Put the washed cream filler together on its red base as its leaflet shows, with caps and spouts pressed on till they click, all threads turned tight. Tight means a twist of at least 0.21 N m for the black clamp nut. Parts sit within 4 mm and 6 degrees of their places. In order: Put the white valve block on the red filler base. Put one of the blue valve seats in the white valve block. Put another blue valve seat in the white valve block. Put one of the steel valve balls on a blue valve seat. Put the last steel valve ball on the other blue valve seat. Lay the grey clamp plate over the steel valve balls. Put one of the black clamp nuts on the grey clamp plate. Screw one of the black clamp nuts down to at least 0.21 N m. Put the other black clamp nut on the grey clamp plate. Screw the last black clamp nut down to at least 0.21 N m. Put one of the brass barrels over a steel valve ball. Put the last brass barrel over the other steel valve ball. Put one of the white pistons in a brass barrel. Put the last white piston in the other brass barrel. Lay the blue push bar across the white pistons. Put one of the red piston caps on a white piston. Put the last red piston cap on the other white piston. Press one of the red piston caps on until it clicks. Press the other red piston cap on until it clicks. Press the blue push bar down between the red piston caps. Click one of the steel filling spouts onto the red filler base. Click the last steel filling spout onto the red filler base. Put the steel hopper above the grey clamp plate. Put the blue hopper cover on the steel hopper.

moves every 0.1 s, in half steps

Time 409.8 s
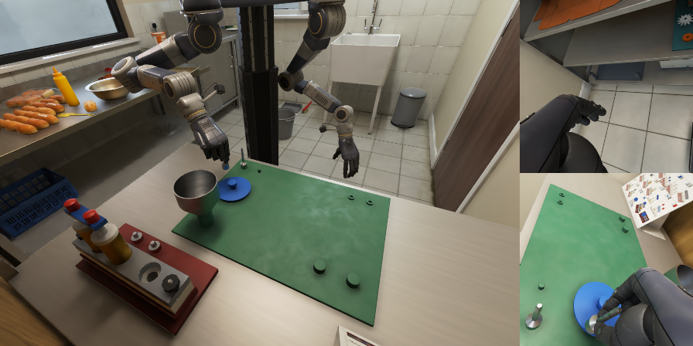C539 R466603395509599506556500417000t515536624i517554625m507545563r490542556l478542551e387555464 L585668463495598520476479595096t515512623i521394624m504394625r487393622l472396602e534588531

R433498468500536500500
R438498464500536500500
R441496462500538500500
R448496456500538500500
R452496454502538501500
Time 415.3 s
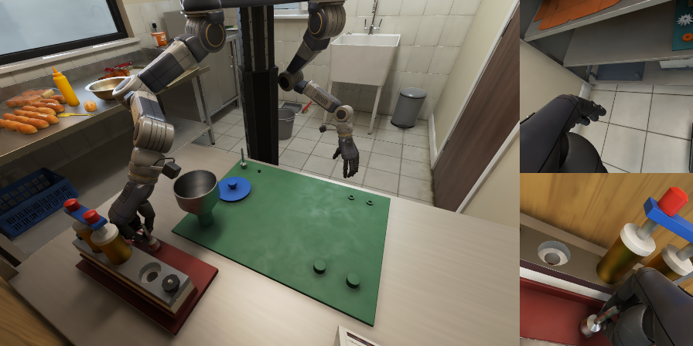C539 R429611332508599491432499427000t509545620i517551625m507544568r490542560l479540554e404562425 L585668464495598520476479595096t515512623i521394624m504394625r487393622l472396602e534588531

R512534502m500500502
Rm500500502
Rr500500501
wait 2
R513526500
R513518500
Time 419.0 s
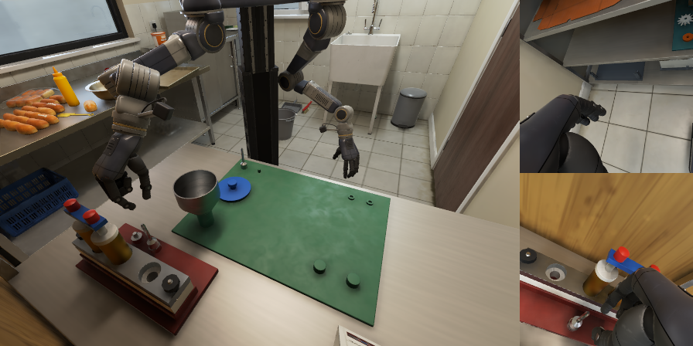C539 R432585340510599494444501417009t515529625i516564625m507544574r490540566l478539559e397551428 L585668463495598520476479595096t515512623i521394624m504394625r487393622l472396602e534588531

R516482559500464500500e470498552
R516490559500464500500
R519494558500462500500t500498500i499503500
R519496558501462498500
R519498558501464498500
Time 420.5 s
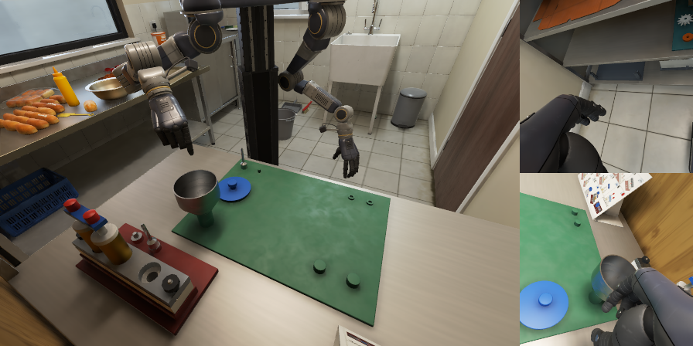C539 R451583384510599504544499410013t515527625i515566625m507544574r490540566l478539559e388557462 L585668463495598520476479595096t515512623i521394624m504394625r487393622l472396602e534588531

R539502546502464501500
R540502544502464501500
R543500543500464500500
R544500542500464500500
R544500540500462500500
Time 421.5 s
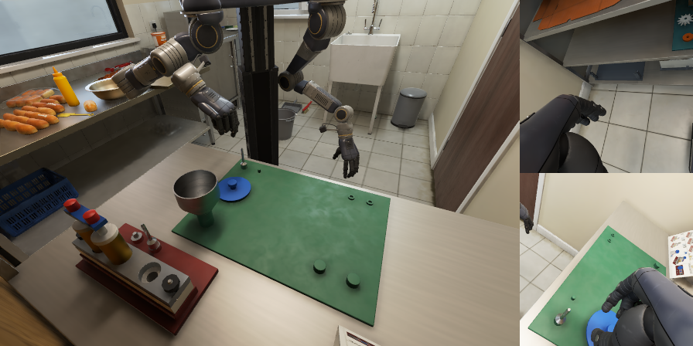C539 R473585405504599509590500456013t515527625i515566625m507544574r490540566l478539559e390560455 L585668463495598520476479595096t515512623i521394624m504394625r487393622l472396602e534588531

R540538535500468500500
R532550529500476500500
R520546518500486500500
R508532506
R501516503
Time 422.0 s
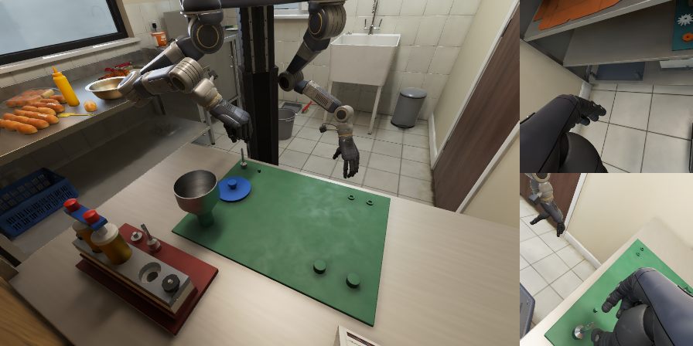C539 R481596412502599510598500478013t515527625i515566625m507544574r490540566l478539559e393565453 L585668463495598520476479595096t515512623i521394624m504394625r487393622l472396602e534588531

hold
hold
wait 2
R502498501
R503500499
R503500499
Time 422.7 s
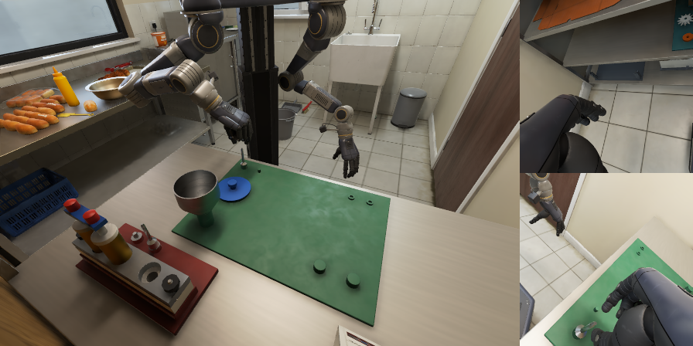C539 R481597412502599510597500477013t515527625i515566625m507544574r490540566l478539559e393566453 L585668463495598520476479595096t515512623i521394624m504394625r487393622l472396602e534588531

hold
hold
hold
R501510503
R502522501
R502540501e503510515
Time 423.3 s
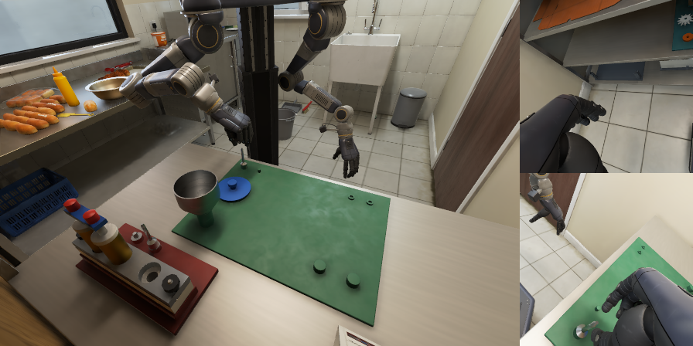C539 R481599412502599510597500477013t515527625i515566625m507544574r490540566l478539559e393567454 L585668463495598520476479595096t515512623i521394624m504394625r487393622l472396602e534588531

R502554501e505514521
R500558500e508518523
R499556502e509518521
R501542503
R502526501
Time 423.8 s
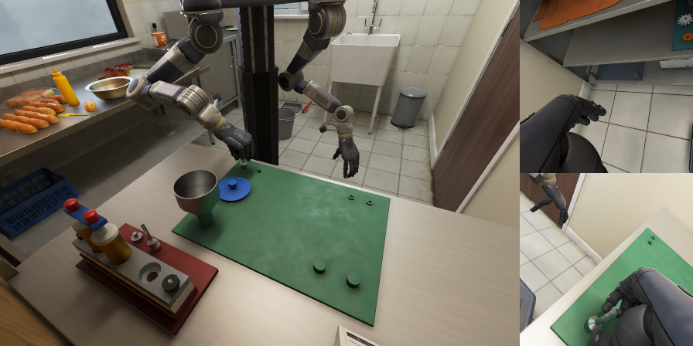C539 R481614412502599510597500477013t515527625i515566625m507544574r490540566l478539559e395571459 L585668463495598520476479595096t515512623i521394624m504394625r487393622l472396602e534588531

hold
R501502503
hold
Rt500507499i500496500
hold
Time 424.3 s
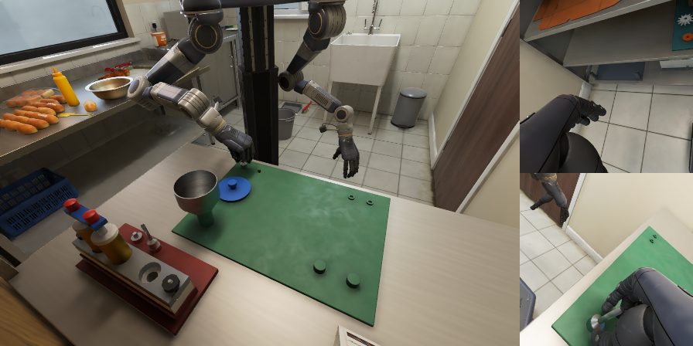C539 R481615412502599510597500477012t515528625i515566625m507544574r490540566l478539559e396571459 L585668463495598520476479595096t515512623i521394624m504394625r487393622l472396602e534588531

Rt500506500i500495500
Rt500503500i500495500
Rt500503500i500495500
Rt500504500i500495500
Rt500504500i500495500
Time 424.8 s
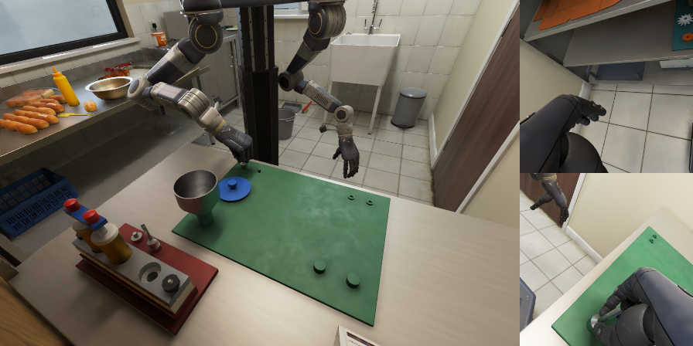C539 R481615412502599510597500477000t515536624i516558626m507544574r490540566l478539559e396571459 L585668463495598520476479595096t515512623i521394624m504394625r487393622l472396602e534588531

Rt500504500i501495500
Rt500502499i500497499
Rt501507497i501493497m500500499r500501499l501500499
Rt502511496i502490496m500500497r500500497l501500497
Rt502512496i502489496
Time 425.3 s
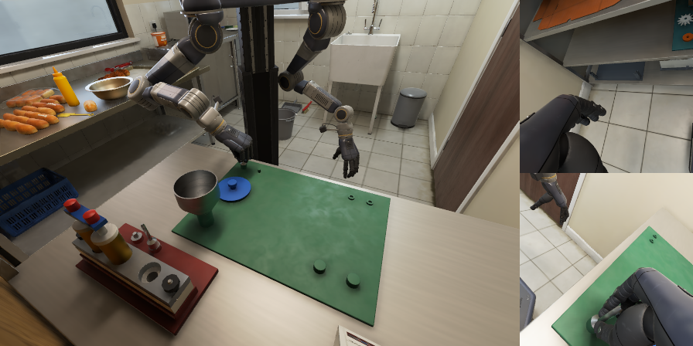C539 R481615412502599510597500477000t515537624i516556625m507544573r490540565l479539558e396571459 L585668463495598520476479595096t515512623i521394624m504394625r487393622l472396602e534588531

Rm500500497r500500497
Rm500500497r500500497l500500498
Rm500500497r500500497l501501498
Rt501507498i501493498m500500497r500500497l501501498
Rt500504499i500496499m500500497l500501498
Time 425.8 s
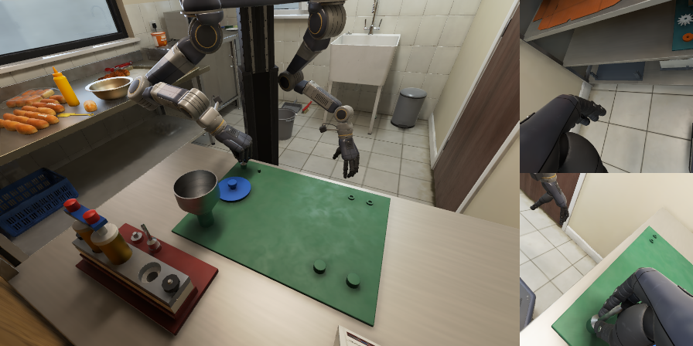C539 R481615412502599510597500477000t515538624i516556626m507544568r490540560l479540554e396571459 L585668463495598520476479595096t515512623i521394624m504394625r487393622l472396602e534588531

R500492500r500501499
R500482500i501495498r499502499
R495472497500502500500t501505499
R484468491500508500500
R467470482498518499500
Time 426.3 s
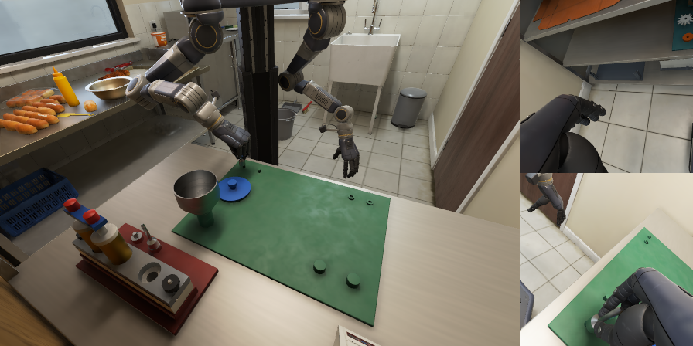C539 R479610411502599510597500475000t515537624i516556625m507544566r490542559l479541553e395570459 L585668463495598520476479595096t515512623i521394624m504394625r487393622l472396602e534588531

R448478470498528499500
R437488461500534500500
R433492460500536500500
R433494460498536499500
R434494458497536501500
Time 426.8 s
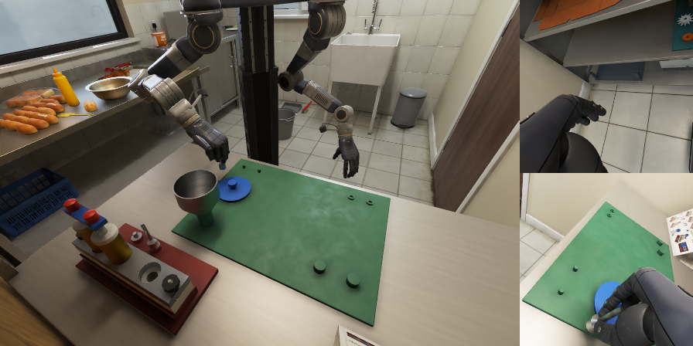C539 R463607400506600508585499447000t515537624i516556625m507544566r490542559l479541553e393568471 L585668463495598520476479595096t515512623i521394624m504394625r487393622l472396602e534588531

R437492457499534502500e496492520
R438492455500534500500e494490511
R440494454498536499500
R444494452497536501500
R448492449497536501500
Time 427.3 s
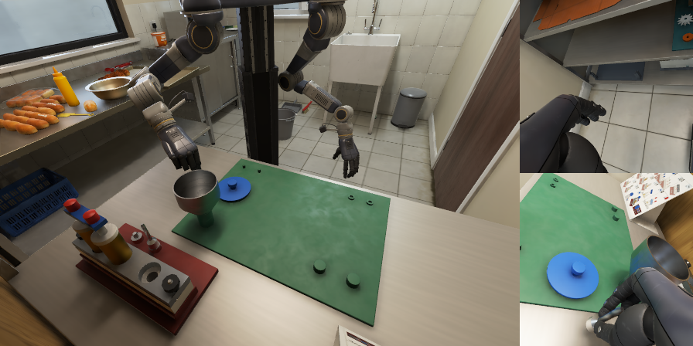C539 R446605387508600504562498422000t515537624i516556625m507544566r490542559l479541553e393567474 L585668463495598520476479595096t515512623i521394624m504394625r487393622l472396602e534588531

R450492446498536499500
R453492443498536499500
R457492441499536502500t502506498m500500501r500500501l500500501e496494470
R458492439499536502500e494490465
R462492436498536499500t502507498i501494498m500501500r500501500e496494461
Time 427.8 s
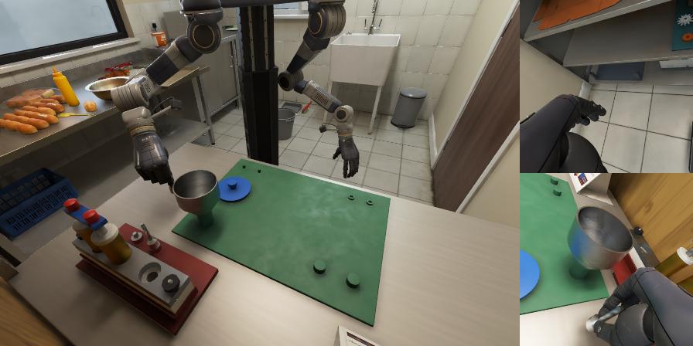C539 R433603371510600501532497405000t515537624i516556625m507544567r490541559l478541554e392566467 L585668463495598520476479595096t515512623i521394624m504394625r487393622l472396602e534588531

R464494435498536499500t501508498i501492498m500501498r500501498l501500499
R466492432497534501500t501508497i501492497l501500498
R467490430497534501500t501509497i501490497m500500498r500501498l500501498
R468492433498536499500t501510496i501489496m500500498r500501498
R470496434498536499500i502489496l500501499
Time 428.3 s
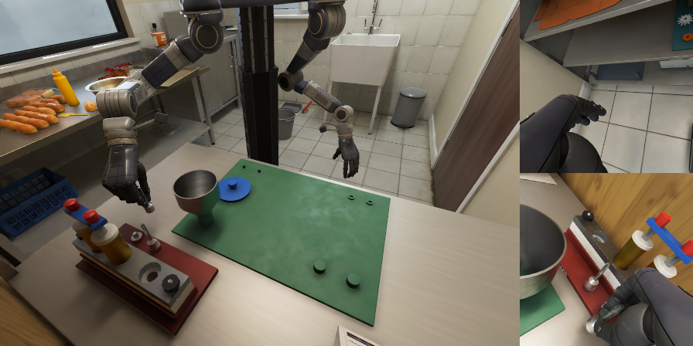C539 R423602352511599497499497400000t515538624i516556626m507545564r490543557l478542552e393565453 L585668463495598520476479595096t515512623i521394624m504394625r487393622l472396602e534588531

R469498436497534501500t502511496e508490447
R476504448497528501500e508492459
R486512472497516501500
R496512491497506501500
R500506500t501507498i501493498
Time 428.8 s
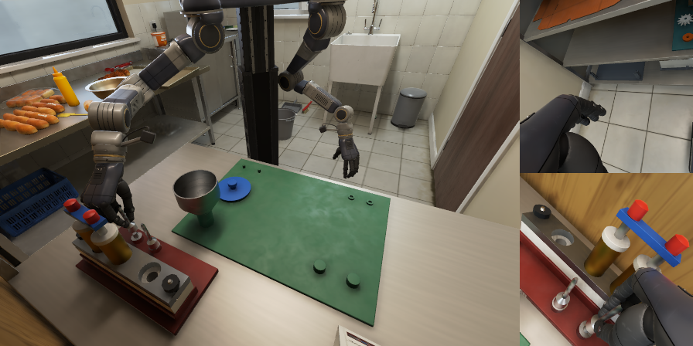C539 R418604340510599493478495402000t516538624i517556625m507545563r490543556l478542551e395565444 L585668463495598520476479595096t515512623i521394624m504394625r487393622l472396602e534588531

Rt501504499i500496499m500500501r500500501l500499500
Rm500500502r500499502l501499501
Rm500499502l501499502
R501500503m500499502r500499502
R503504504497500501500
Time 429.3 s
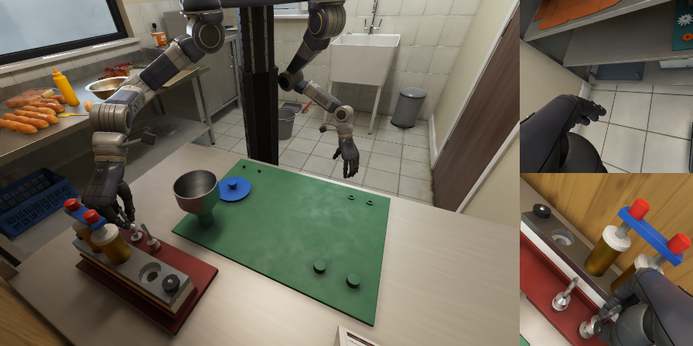C539 R418605340509599493479495402000t516537624i516556626m507544565r490542558l479541553e395565444 L585668463495598520476479595096t515512623i521394624m504394625r487393622l472396602e534588531

R503508504496500503500
R501510503
R501510503
R501508503
R501504503
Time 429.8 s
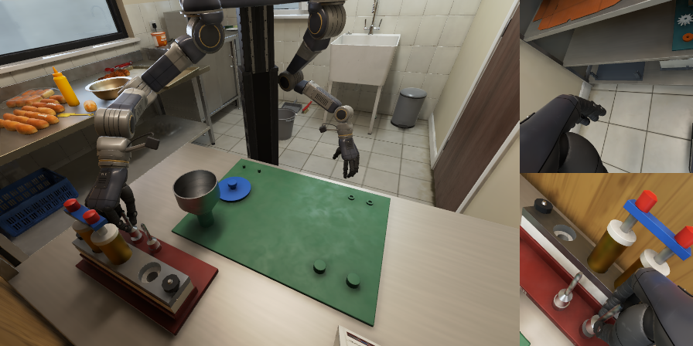C539 R418608340508599491479493403000t516537624i516556626m507544566r490542559l479541553e396567445 L585668463495598520476479595096t515512623i521394624m504394625r487393622l472396602e534588531

hold
hold
hold
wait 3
R503496504
hold
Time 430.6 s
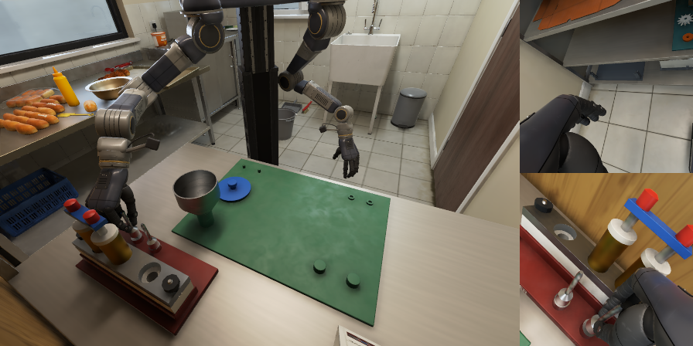C539 R418608340508599491479493403000t516537624i516556626m507544566r490542559l479541553e396567445 L585668463495598520476479595096t515512623i521394624m504394625r487393622l472396602e534588531

hold
Rt500505499i501495498m500500501l500500501
hold
R501494503
R501490503
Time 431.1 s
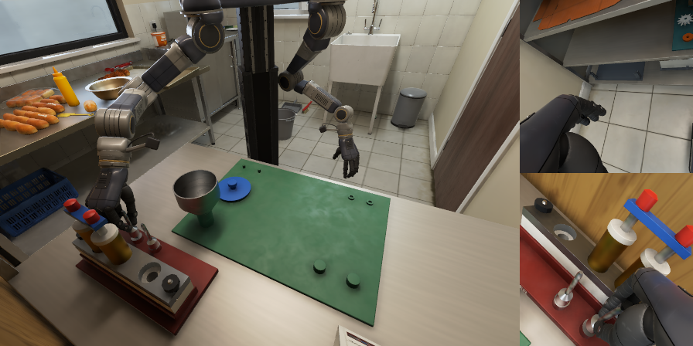C539 R418608340508599491479493403000t515537624i516556625m507544567r490542559l478541554e396567445 L585668463495598520476479595096t515512623i521394624m504394625r487393622l472396602e534588531

R501488503
R502490501
R502492501
hold
hold
hold
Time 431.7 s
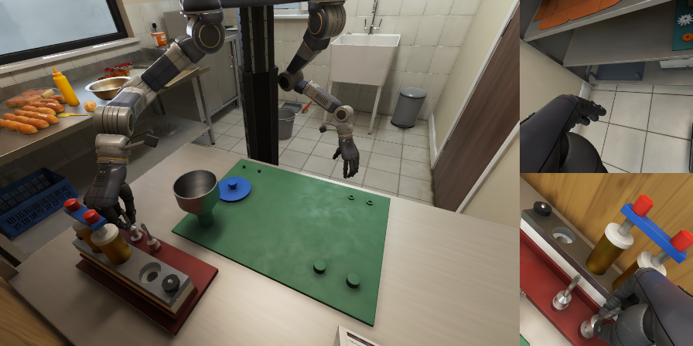C539 R418606340508599491479493403000t515537624i516556625m507544567r490542559l478541554e396566445 L585668463495598520476479595096t515512623i521394624m504394625r487393622l472396602e534588531

R499504502502500496500
R498508499504500493500
R498510499
R500508500
R501504503
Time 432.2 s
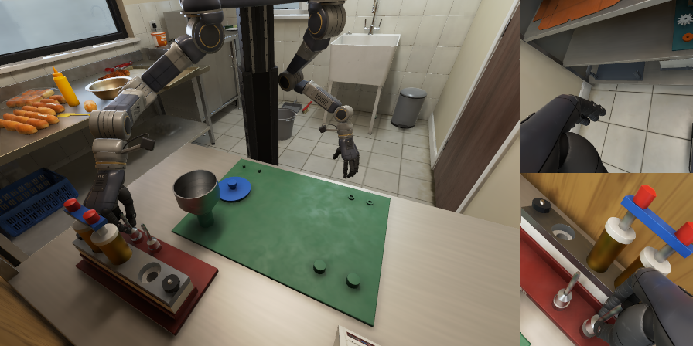C539 R417608339512599493478496402000t515537624i516556625m507544567r490542559l478541554e396567444 L585668463495598520476479595096t515512623i521394624m504394625r487393622l472396602e534588531

hold
hold
R501506503t500507498i501493498
R502512501t501513495i502488495e500500500
R502516501t501519492i503482492m500500498r500500499l500500499
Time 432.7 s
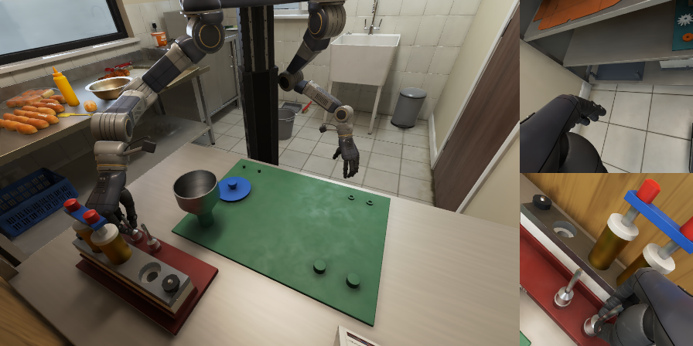C539 R417610339512599493478496402000t515538624i516556625m507544567r490542559l478541554e396567444 L585668463495598520476479595096t515512623i521394624m504394625r487393622l472396602e534588531

R501518503t502521491i504480491r500501498l500500498
R501522503t502524489i504477489m500500497l500501498
R499528502t503528487i505474487m500501498r500501498l500501498
R499532502t504531485i506470484
R499536502t505534482i507467480m500501499
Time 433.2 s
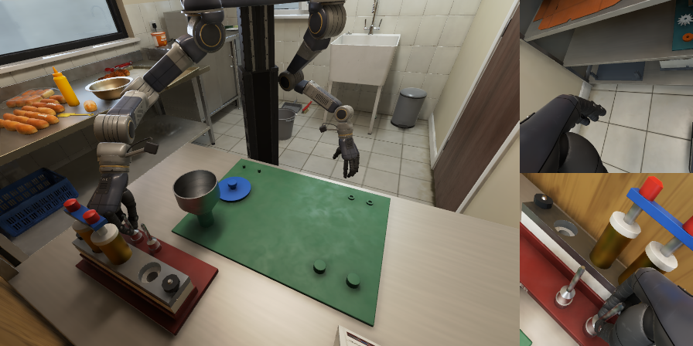C539 R418611339511599491479494403000t515539623i517555625m507545564r490543557l478542551e397568445 L586668464495598520476479595096t515512623i521394624m504394625r487393622l472396602e534588531

R500536500t505537479i507464477
hold
Ri508464477
Rr499500499
hold
R497530501
R497524501
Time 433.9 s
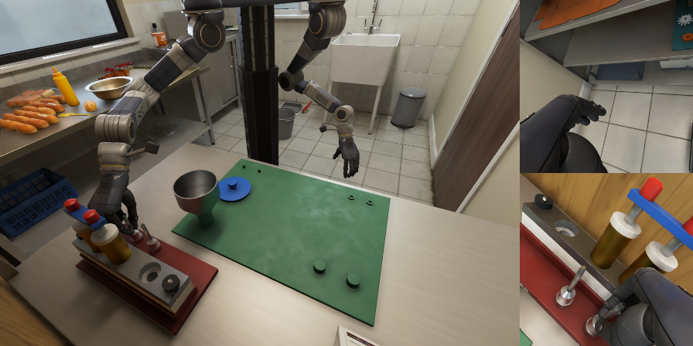C539 R418611339511599491479493403000t515539623i516555625m507545563r489543556l478542551e397569445 L586668464495598520476480595096t515512623i521394624m504394625r487393622l472396602e534588531

R498514499
R500504500
R500496500
R500492500
R499492502
